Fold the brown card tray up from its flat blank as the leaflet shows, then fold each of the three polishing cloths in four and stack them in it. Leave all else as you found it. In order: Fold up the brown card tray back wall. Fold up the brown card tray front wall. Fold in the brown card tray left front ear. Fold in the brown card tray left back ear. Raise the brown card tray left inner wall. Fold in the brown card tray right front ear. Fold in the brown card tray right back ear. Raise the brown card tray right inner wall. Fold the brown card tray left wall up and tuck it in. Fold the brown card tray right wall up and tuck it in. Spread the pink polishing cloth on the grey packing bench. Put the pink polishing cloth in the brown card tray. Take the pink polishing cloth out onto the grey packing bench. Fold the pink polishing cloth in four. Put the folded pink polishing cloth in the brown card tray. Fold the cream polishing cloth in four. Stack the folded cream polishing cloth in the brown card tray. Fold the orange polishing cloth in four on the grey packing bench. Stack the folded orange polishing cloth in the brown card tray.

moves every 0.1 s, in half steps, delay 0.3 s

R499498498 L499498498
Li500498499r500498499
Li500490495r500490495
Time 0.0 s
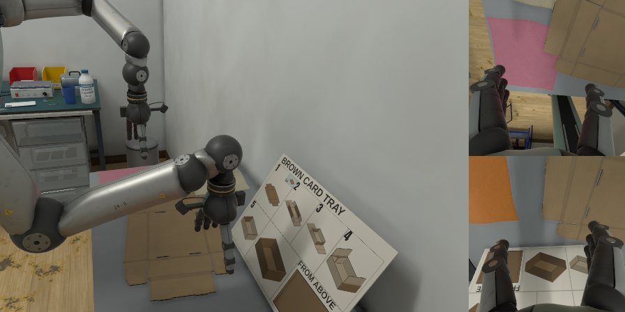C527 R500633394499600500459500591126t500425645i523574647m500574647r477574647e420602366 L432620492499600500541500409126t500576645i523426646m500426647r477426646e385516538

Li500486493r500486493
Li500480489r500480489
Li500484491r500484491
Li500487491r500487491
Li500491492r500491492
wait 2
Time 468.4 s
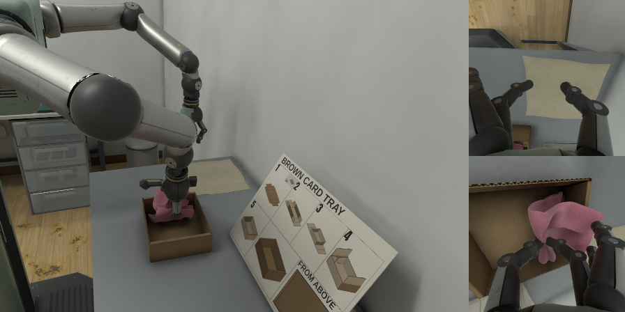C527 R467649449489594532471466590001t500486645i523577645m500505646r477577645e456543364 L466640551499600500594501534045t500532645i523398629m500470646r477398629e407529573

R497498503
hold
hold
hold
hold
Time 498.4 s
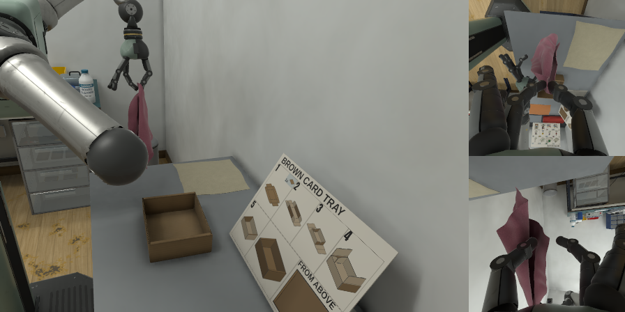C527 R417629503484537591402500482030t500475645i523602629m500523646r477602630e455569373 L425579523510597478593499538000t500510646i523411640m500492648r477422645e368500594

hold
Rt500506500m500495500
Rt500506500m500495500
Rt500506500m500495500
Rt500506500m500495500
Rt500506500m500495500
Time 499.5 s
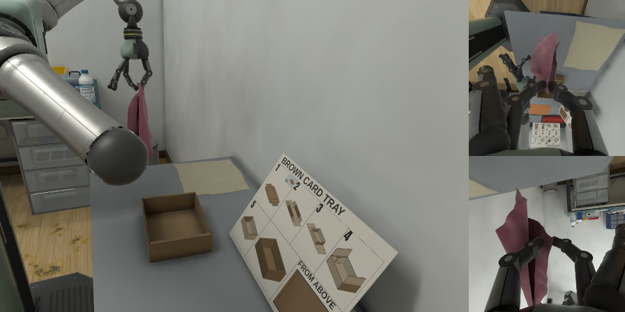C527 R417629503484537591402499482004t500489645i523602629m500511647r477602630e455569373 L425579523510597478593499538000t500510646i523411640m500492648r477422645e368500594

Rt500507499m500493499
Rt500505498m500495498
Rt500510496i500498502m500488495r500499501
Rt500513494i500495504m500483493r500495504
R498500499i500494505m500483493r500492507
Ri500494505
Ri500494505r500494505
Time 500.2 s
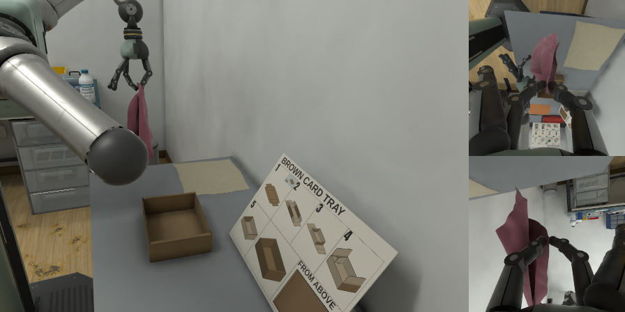C527 R417629503484537591402499482000t500492647i523602630m500510648r477602630e455569373 L425579523510597478593499538000t500510646i523411640m500492648r477422645e368500594

Ri500493505r500493505
Ri500493504
Ri500493504
Ri500493504r500497502
Ri500494504r500497502
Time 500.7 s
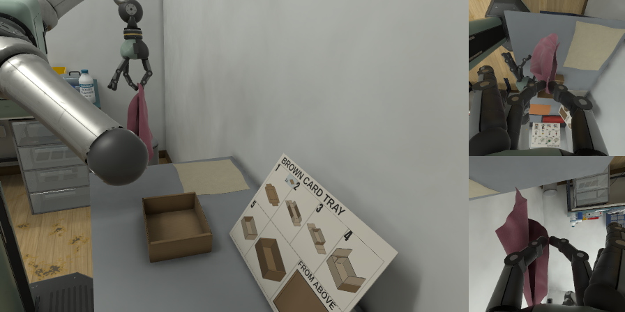C527 R417629503484537591402500482000t500492647i523591638m500510648r477590639e455569373 L425579523510597478593499538000t500510646i523411640m500492648r477422645e368500594

Ri500494503
Ri500494503
Ri500494503
hold
hold
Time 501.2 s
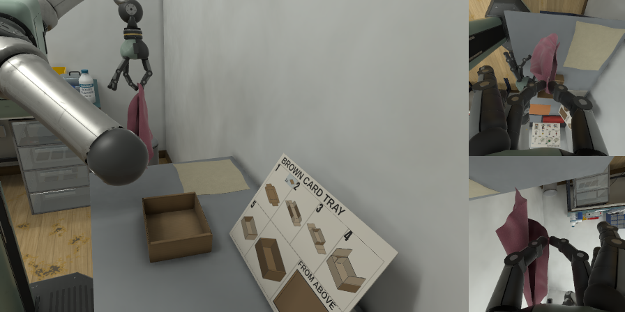C527 R417629503484537591402499482000t500492647i523583642m500510648r477587641e455569373 L425579523510597478593499538000t500510646i523411640m500492648r477422645e368500594

hold
hold
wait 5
R501500504 L499502504497486503500
R502502507499500498500 L500506508495472509500
R504502507497500497500 L499508512493466510500
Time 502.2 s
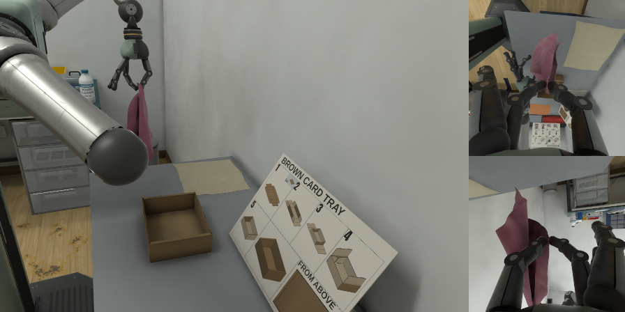C527 R417629503484537591402499482000t500492647i523578645m500510648r477587641e455569373 L425579523510597478593499538000t500510646i523411640m500492648r477422645e368500594

R504500507496500499500 L499508512493466510500e494510507
R505500505496500499500 L499508512493466510500e494508507
R506500502494498498500 L499508510493466510500
R506500500492498498500 L499508510493466510500
R506500500492498498500 L499508510492466508500
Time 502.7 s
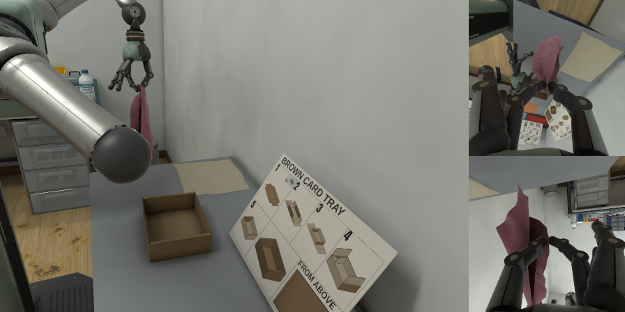C527 R419630505484540590402500482000t500492647i523578645m500510648r477587641e456568375 L425581526508596475577510563000t500510646i523411640m500492648r477422645e366502596

R508498500492498498500 L499508512492468508500
R509498498492500498500 L499508512491468510500
R509496496491498495500 L499508510491466510500
R509496496491498495500 L499508510491466510500
R511494497490498497500 L499506510492466508500
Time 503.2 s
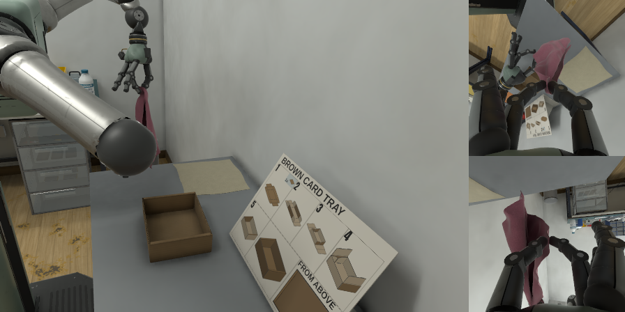C527 R421630504484547587402501481000t500492647i523578645m500510648r477587641e458565377 L426584530507595469550523583000t500510646i523411640m500492648r477422645e364507599

R510494494488498497500 L499506510492466508500e486510505
R510492494487498496500 L499508510491466510500
R512492495487498496500 L499508512491466510500
R514492494488496497500 L499508510492468508500
R512492493487496496500 L499508510492466508500
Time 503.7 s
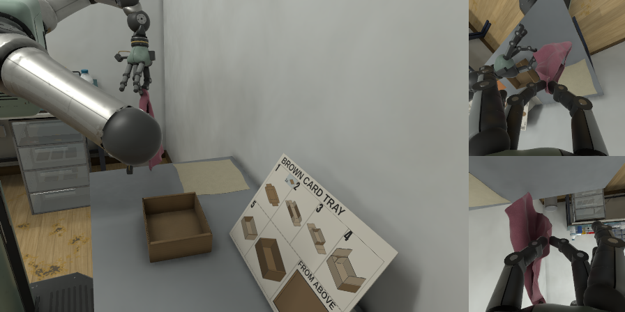C527 R424629503484555582402502479000t500492647i523578645m500510648r477587641e461559378 L426586532509593465522532592000t500510646i523411640m500492648r477422645e359511602

R512490493485498494500 L499508510492466508500
R512488493485498494500 L497508510492466508500
R515488492485496496500 L497508510492466508500
R515486492485496496500e514460525 L499508510493466509500
R517486492485496496500e514458523 L499508510493466509500
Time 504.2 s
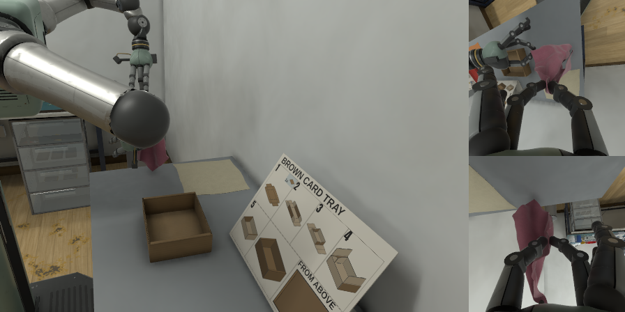C527 R428627501484566574403503476000t500493647i523578645m500510648r477587641e464551381 L426589535513591461489540591000t500510646i523411640m500492648r477422645e354516604

R517484492483496495500e513460528 L499506510493466509500
R517482492483496493500e512456530 L499506510493466509500
R517480492483498493500e513456528 L499508510495466509500
R517480492481498495500 L499508510495468509500
R519478493481496495500 L500508508493466509500e491504502
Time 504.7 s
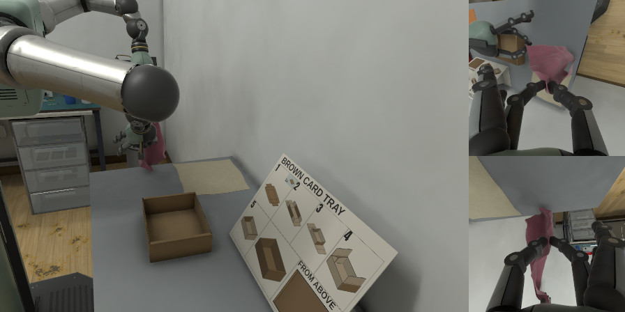C527 R434623499485577562404504472000t500493647i523578645m500510648r477587641e468541387 L427591539519590461455544578000t500510646i523411640m500492648r477422645e350520606

R518476495481496493500 L500508508493466509500
R518474497481496493500 L497506510495466509500
R518474497479496492500 L497508510495466509500
R518472497479496494500 L500508508493466509500
R517470498479496494500 L500508508493466509500
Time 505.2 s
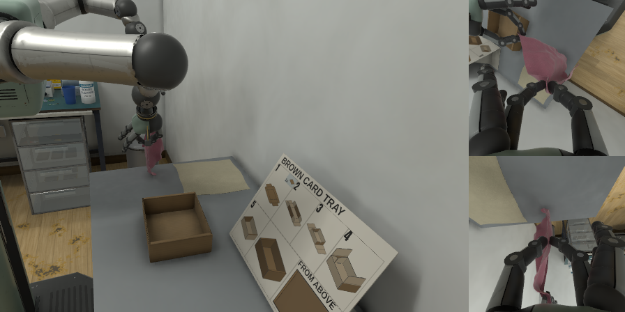C527 R439617498488587549405504469000t500493647i523578645m500510648r477587641e470529396 L427594542522590462432542560000t500510646i523411640m500492648r477422645e347522607

R519468499477496492500 L499506510495466509500
R518466501477496492500 L500506508495468509500
R518464503477496494500 L500506508493466510500
R517464507477494494500 L500508508493466510500
R516462509477494492500 L499508510493466510500e498498499
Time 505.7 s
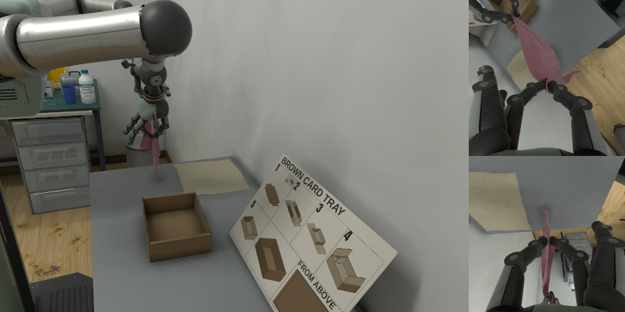C527 R445609497492596528407503464000t500493647i523578645m500510648r477587641e469516408 L428596545526590466412537530000t500510646i523411640m500492648r477422645e345524607

R516460511477496492500 L499508510495466509500
R514462510477496492500 L500506508495470509500
R509476505 L499502502496482505500
R502490501494500498500
L499498496
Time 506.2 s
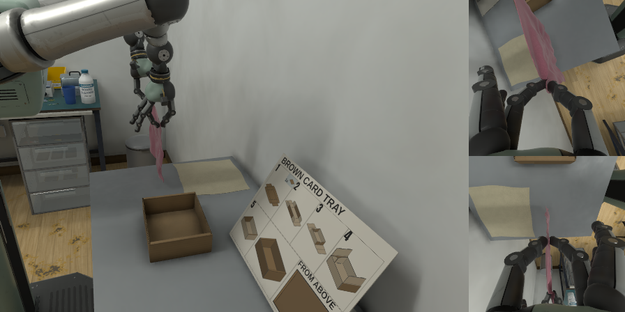C527 R449599500498600507409501460000t500493647i523578645m500510648r477587641e465504424 L428599548528591468404529500000t500510646i523411640m500492649r477422645e344524607

hold
hold
hold
hold
hold
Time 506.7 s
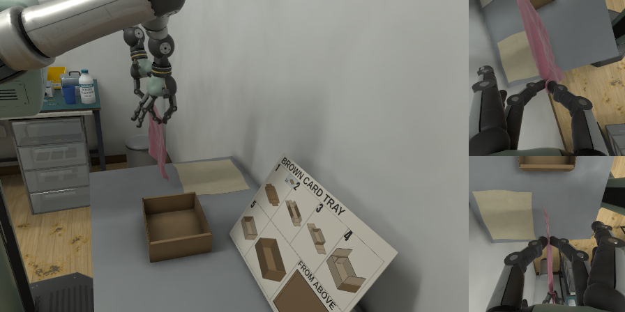C527 R449599500498600506408500460000t500493647i523578645m500510648r477587641e464503426 L428599548528591469404529499000t500510646i523411640m500492649r477422645e344525607

hold
R500500494 L500498494
hold
hold
hold
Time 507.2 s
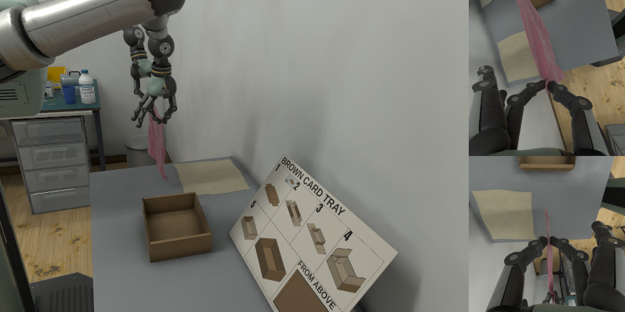C527 R449599500498600506408500460000t500493647i523578645m500510648r477587641e464503426 L428599548528591469404529499000t500510646i523411640m500492649r477422645e344525607

hold
hold
hold
hold
hold
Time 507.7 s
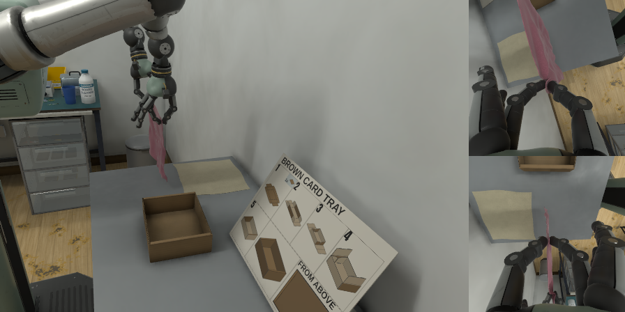C527 R449599500498600506408500460000t500493647i523578645m500510648r477587641e464503426 L428599548528591469404529499000t500510646i523411640m500492649r477422645e344525607

R499500496 L499500498499498502500
R499510496e501502504 L498512499494494500500
R499522496e502508509 L496524501488492499500
R499528498498500499500 L496530501484490498500
R497528497 L496530501482490499500
R491528493 L490530497482490499500
R486528490498498499500 L486528492484490498500
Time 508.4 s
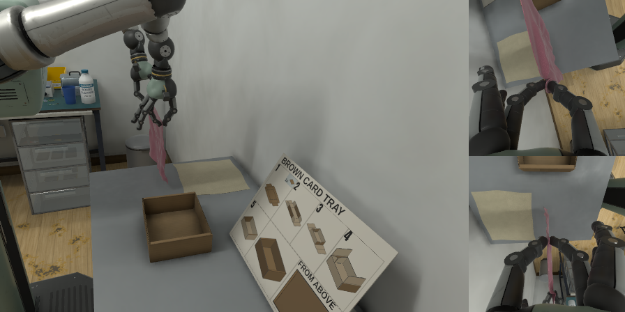C527 R449603499498600505408500460000t500493647i523578645m500510648r477587641e465504427 L428604548530588463405529492000t500510646i523411640m500492649r477422645e341528608

R484528489 L482526489484490498500
R482528489499500498500 L482526491484490498500
R478526488 L480526490484490500500
R477526487 L476526489484490500500
R475526487498500499500 L475526487484490498500
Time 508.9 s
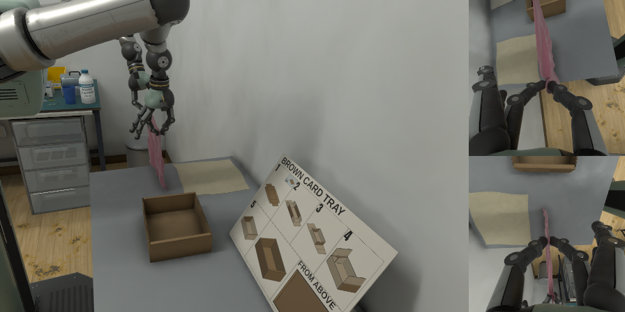C527 R446611498498600504409500459000t500493647i523578645m500510648r477587641e466509430 L424612547535581453406527478000t500510646i523411640m500492649r477422645e332535608

R473526486 L473526486482488497500
R475524487498500499500 L473526486482490499500
R475524485498500499500 L473526486484490500500
R475526485 L475526487486492498500
R473526486 L473526486488492499500
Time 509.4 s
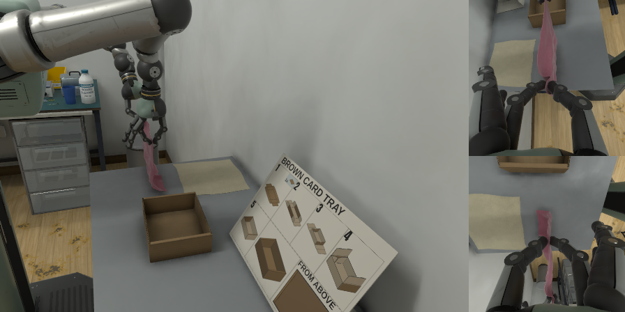C527 R440618496499600502409500459000t500493647i523578645m500510648r477587641e466513433 L418618544540573445409524466000t500510646i523411640m500492649r477422645e322539607

R473526486500500500500e497512518 L475524487490492499500
R473526486498500499500e497510520 L473526486490494499500
R475526487e500516515 L473526486488494499500
R473526486 L473528486488494499500
R471528484 L471530486
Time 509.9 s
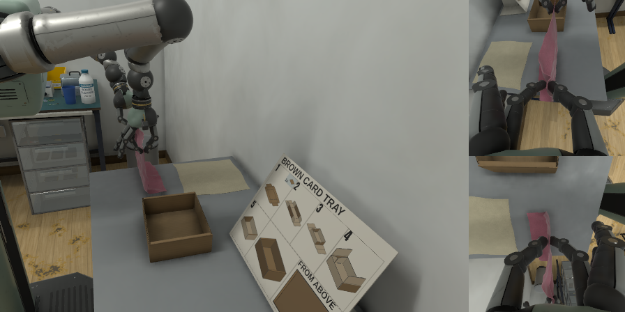C527 R433625492500600501409500459000t500493647i523578645m500510648r477587641e466517436 L412626541545566440412520457000t500510646i523411640m500492649r477422645e315542605

R469532483 L469530483498498499500
R467532483 L469530483
R467530483 L469530483
R473526486 L475526487
R480520488 L480520488
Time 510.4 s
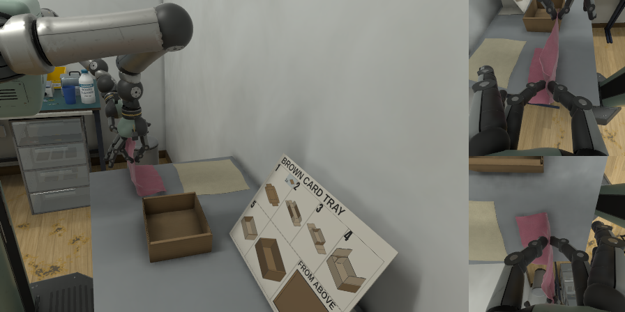C527 R426633489500600500409500459000t500493647i523578645m500510648r477587641e467524440 L404634538547562437414517452000t500510646i523411640m500492649r477422645e312543604

R484518489 L482518489
R486516492 L484516491
R490508493
L497502497
hold
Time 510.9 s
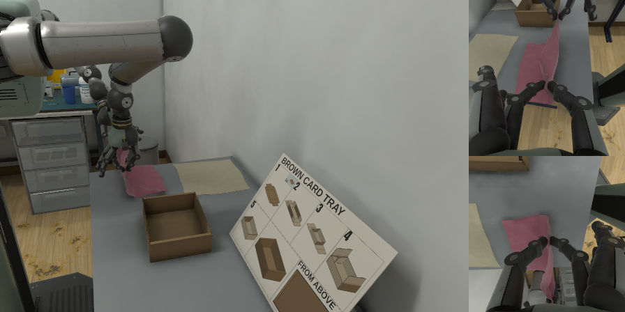C527 R420640486500600501409500459000t500493647i523578645m500510648r477587641e466529443 L398640535547562437414517453000t500510646i523411640m500492649r477422645e312545604

hold
hold
hold
hold
R499500498
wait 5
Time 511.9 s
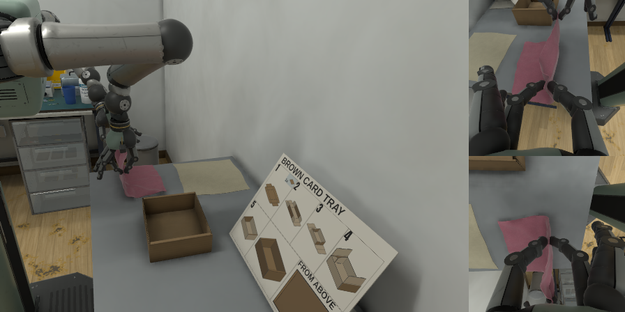C527 R419640486500600501409500459000t500493647i523578645m500510648r477587641e466530444 L397641535547562437414517453000t500510646i523411640m500492649r477422645e312545604

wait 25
R519478505 L517476505
R538456513 L536454512
R545446517498500499500 L546446515
R543448516 L544448514
R543446516e497454481 L544446514500502500500
R543448516 L544446514
R544446514 L544444514
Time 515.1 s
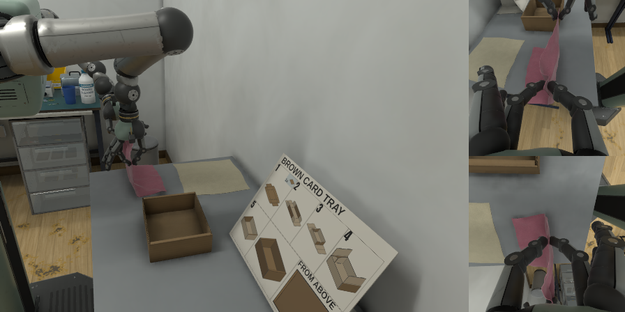C527 R428630489500600500409500459000t500493647i523578645m500510648r477587641e467521439 L406631538547562437414517452000t500510646i523411640m500492649r477422645e313543605

R542446512 L542444512
R542446512 L542446512502500499500
R542446514 L542446512
R542444514 L542444512
R542448512 L540446511
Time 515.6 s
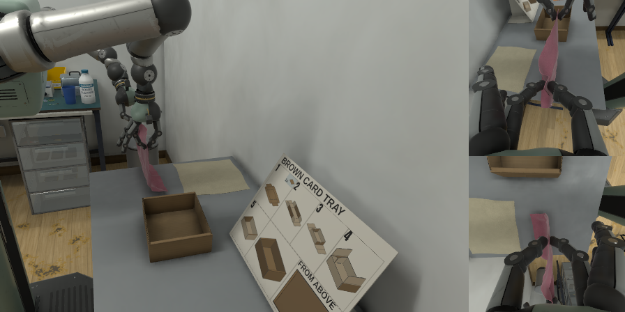C527 R440616494500600500409500459000t500493647i523578645m500510648r477587641e466511433 L418617543547562437414518453000t500510646i523411640m500492649r477422645e317541606

R535458508 L533458507
R524472503 L524472503
R511494499 L511494499
R497514495 L497512495
R488524492e502508507 L488522492
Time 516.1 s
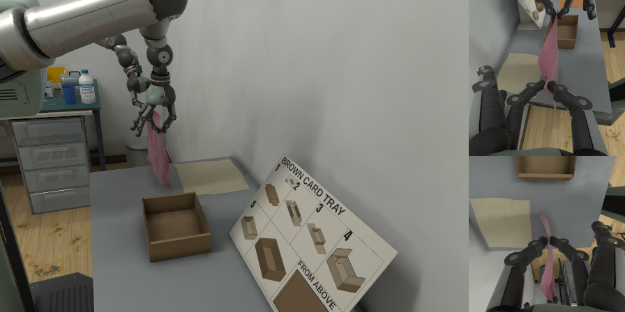C527 R451604497500600500409500459000t500493647i523578645m500510648r477587641e464505429 L429605546547562438414518453000t500510646i523411640m500492649r477422645e322539607

R484524491 L484524491
R482522491 L482524489
R482524489 L484524489500500500500
R481526486 L480524488
R477526485 L477524487
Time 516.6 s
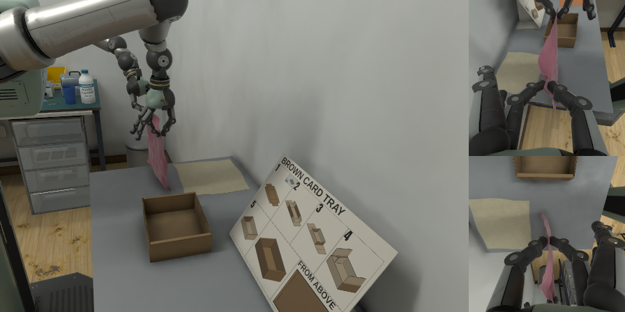C527 R447610496500600500409500459000t500493647i523578645m500510648r477587641e465507430 L425611544547562438414518453000t500510646i523411640m500492649r477422645e322540607

R475526487 L475526487
R473526486 L475526487
R473526486 L475524487
R475524487 L473524486
R473526484 L475526487
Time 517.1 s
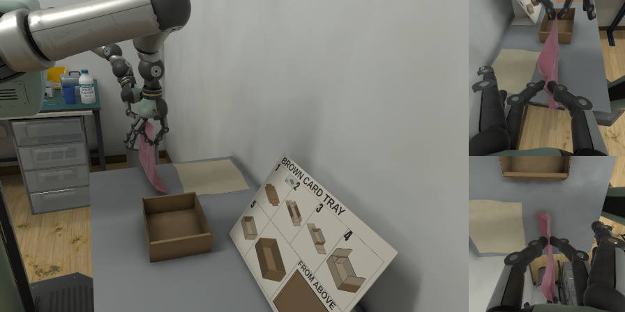C527 R442617493500600499409500459000t500493647i523578645m500510648r477587641e466512432 L420618542547562437414518453000t500510646i523411640m500492649r477422645e319542606

R475526485 L475526487
R473526484 L473526486
R473526484 L473526486
R473526486 L473526484
R473526486 L475526485
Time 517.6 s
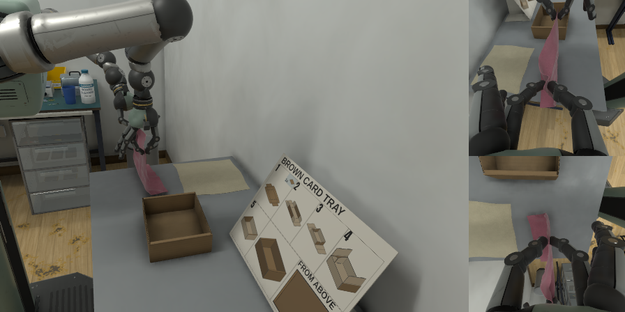C527 R435624490500600499409500459000t500493647i523578645m500510648r477587641e467517434 L413625539547562437414518453000t500510646i523411640m500492649r477422645e316543606

R471528486e500518515 L471528486
R471532484e500520515 L471530486
R469532483 L469532483
R471530484 L471530484
R475526487 L477526487
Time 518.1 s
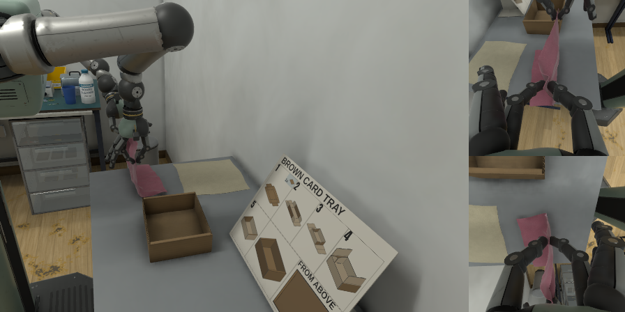C527 R428633486500600500409500459000t500493647i523578645m500510648r477587641e467522437 L406633535547562437413518453000t500510646i523411640m500492649r477422645e314544605

R480520488 L482520491
R484518489 L484518491
R486516492 L484516491
R490508493 L490508493
R495502496
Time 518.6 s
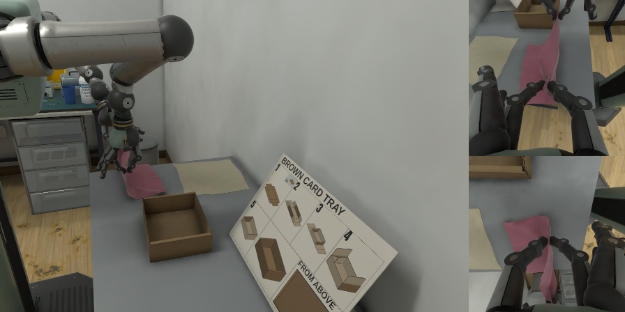C527 R422639484500600500409500459000t500493647i523578645m500510648r477587641e467528441 L400640533547563437413518453000t500510646i523411640m500492649r477422645e314546605

hold
hold
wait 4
R502500507502492501500 L493506502498500499500
R508502517502486501500 L489510509498498499500
R517504521499490504500 L500510515
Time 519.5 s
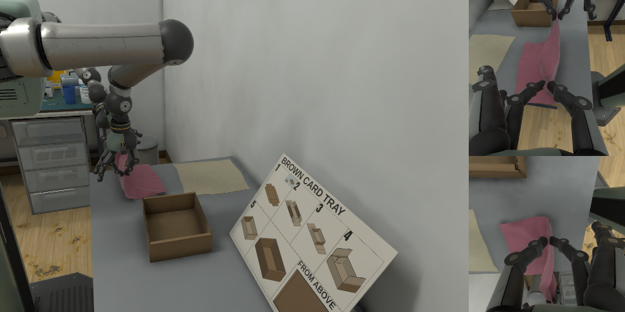C527 R420641483500600500409500459000t500493647i523578645m500510648r477587641e467530442 L398641532547563437413518453000t500510646i523411640m500492649r477422645e314546605

R528504520496496505500 L515506514
R532504519496498507500 L523504515e525502507
R533506517496500507500 L525504515
R529508514496500507500 L525506513
R526512511495500509500 L522512510
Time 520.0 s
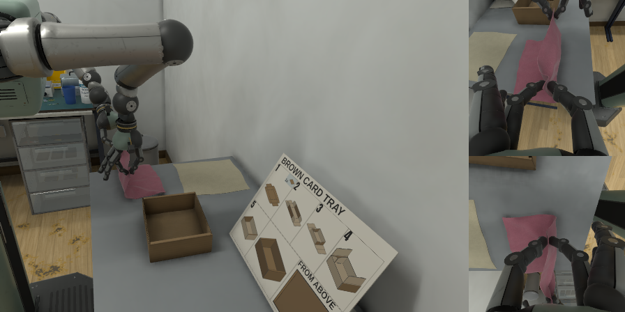C527 R425642488497600498412496453000t500493647i523578645m500510648r477587641e467530441 L399644535547562437414518452000t500510646i523411640m500492649r477422645e316547605

R524514511497500510500e500508500 L522514510
R526514511498500508500e496506507 L525514509
R526514511496500507500 L525512509
R526514511496500507500 L523514508
R525516509496500507500 L521516508
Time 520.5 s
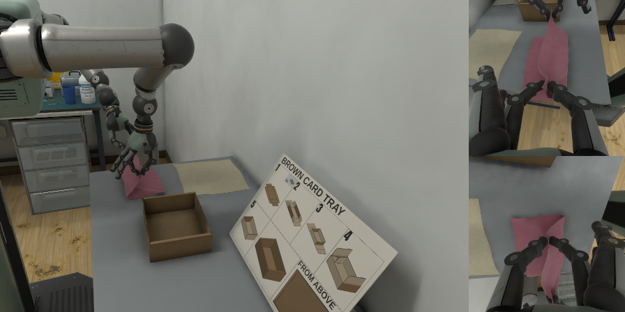C527 R433645492489599494413487453000t500493647i523578645m500510648r477587641e467532441 L406647539547562437414518452000t500510646i523411640m500492649r477422645e323548606

R523520506496500507500 L519518505
R521522508496500507500 L521520506
R521522508496500507500 L521520508
R523520506496500507500 L519520505
R523520506496500507500 L517520505
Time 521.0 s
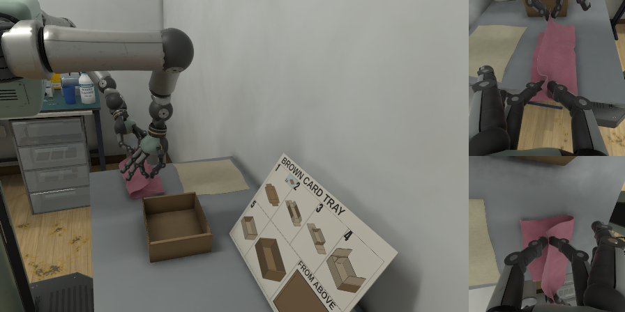C527 R440651496481598490414478454000t500493647i523578645m500510648r477587641e466536444 L413652542547562437414518452000t500510646i523411640m500492649r477422645e329552607

R517520505496500507500 L515518504
R513520504498500508500 L512518503
R512520501498500508500 L510520501
R512522501495500509500 L510520503
R512520501493500509500 L512520503
